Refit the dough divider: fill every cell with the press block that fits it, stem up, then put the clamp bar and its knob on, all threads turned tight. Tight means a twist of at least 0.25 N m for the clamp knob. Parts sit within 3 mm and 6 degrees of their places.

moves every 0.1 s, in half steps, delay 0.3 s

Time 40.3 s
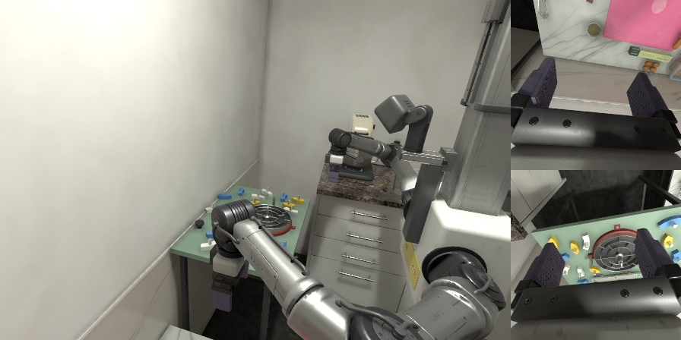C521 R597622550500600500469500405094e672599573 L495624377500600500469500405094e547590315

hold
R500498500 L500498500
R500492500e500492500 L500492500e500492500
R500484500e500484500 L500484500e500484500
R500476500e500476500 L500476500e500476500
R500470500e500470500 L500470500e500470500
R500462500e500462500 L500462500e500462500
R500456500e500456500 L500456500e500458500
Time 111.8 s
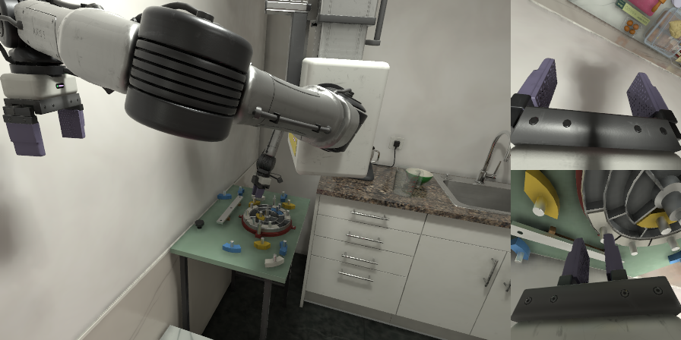C521 R514663582479597490547501412023e547544604 L419540367500600500497500400094e486506321

R587514594509500486500
R585518591507500487500
R577520584507500487500
R567520570506500490500
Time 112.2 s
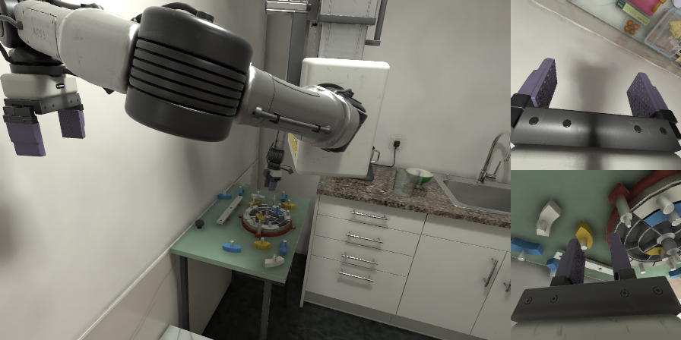C521 R532662601489599494547500412035e547535605 L419540367500600500497500400094e486506321

R553518556504500491500
R539514543505502493500
R523508526504500495500
R514504513
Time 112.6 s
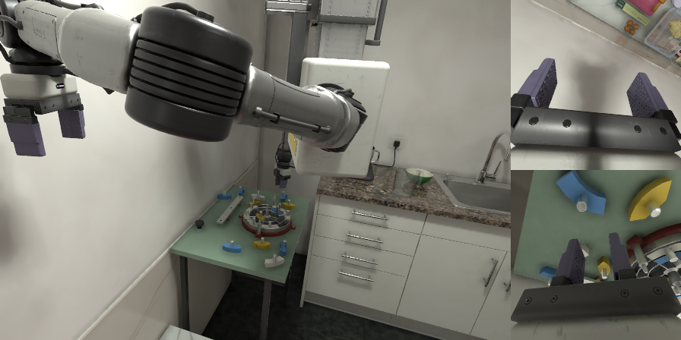C521 R547666617497600498547500412035e549538604 L419540367500600500497500400094e486506321

hold
R501502502
hold
hold
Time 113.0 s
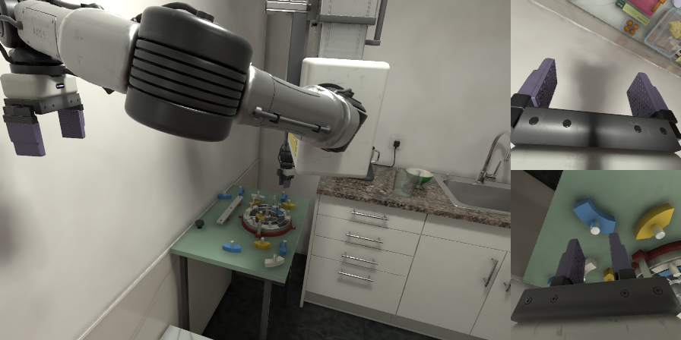C521 R552667622500600500547500412035e550542604 L419540367500600500497500400094e486506321

R500518500
R500540500
R499556498
R499558498500500500466
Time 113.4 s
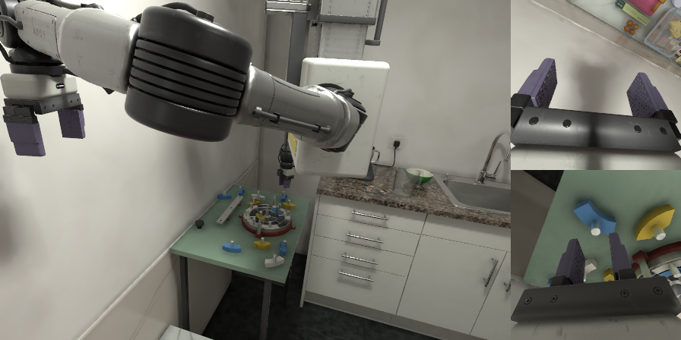C521 R552668623500600500547500412035e550542604 L419540367500600500497500400094e486506321

R497544499
R500528500
R501512502
hold
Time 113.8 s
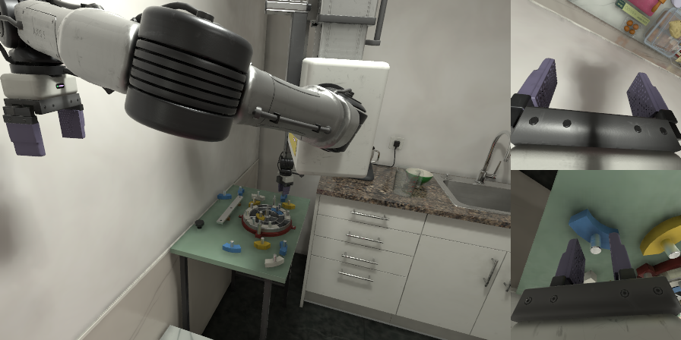C521 R552679622500600500547500412035e551553602 L419540367500600500497500400094e486506321

hold
hold
hold
hold
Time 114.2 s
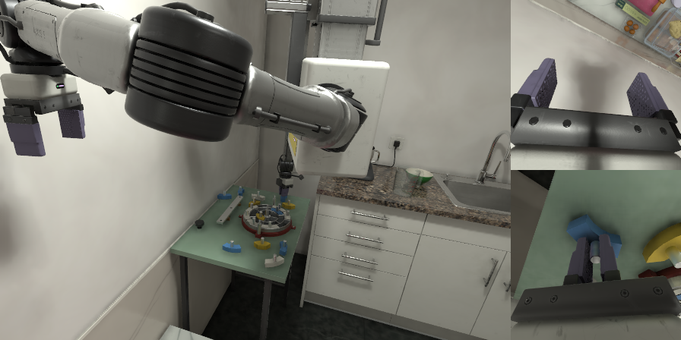C521 R552681623500600500547500412013e551557600 L419540367500600500497500400094e486506321

Re504500500
Re511500499
Re515500499
Re518502499
Re518502499
Re517500498
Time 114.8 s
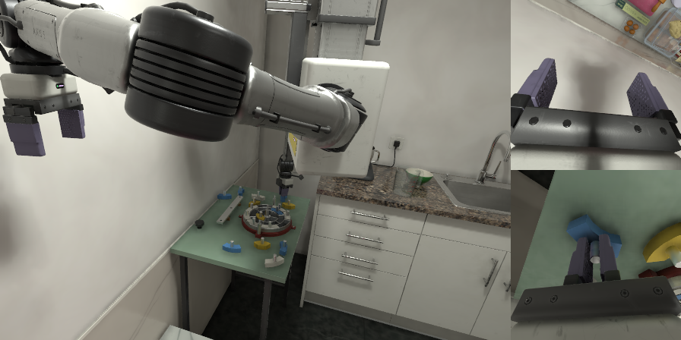C521 R552681623500600500547500412013e552557600 L419540367500600500497500400094e486506321

Re519502497
Re520502496
Re520504496
Re520502496
